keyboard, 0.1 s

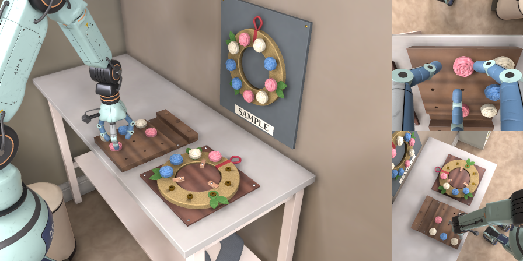R -281 748 1098, 1 100 -1, -10 1 99, 59, tips 0 -38 147, 33 19 147, -33 18 146. Base. Camera 790, -1 55 84, 100 2 0

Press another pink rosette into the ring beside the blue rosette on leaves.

> a2 f1 w2
